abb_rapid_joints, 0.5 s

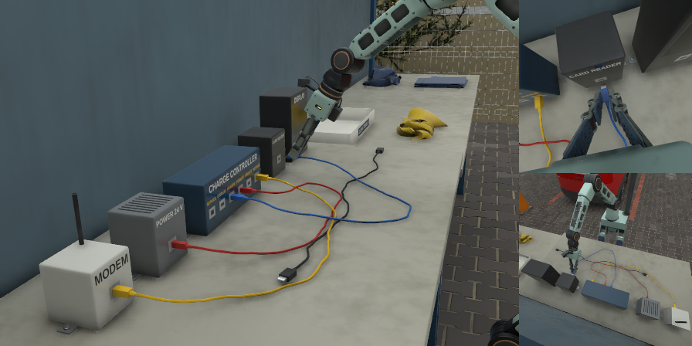R joints 18 42 8 86 4 23 -17, 718 -117 933, 49 1 -87, 1 -100 -1, 16. Torso joints 348. Base. Camera 235 1278 1345, 37 -88 -31, -92 -38 -4
MoveAbsJ [17.7,42.4,7.9,86.2,4.4,22.9,-17.3], vmax, fine, tool0;
g_MoveTo 15.6;
Set_torso [348.0];
Set_base [0.0,0.0,0.0];

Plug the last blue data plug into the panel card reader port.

MoveAbsJ [17.1,44.0,7.7,84.8,4.3,22.5,-17.0], vmax, fine, tool0;
g_MoveTo 0.0;
Set_base [0.1,0.0,0.0];
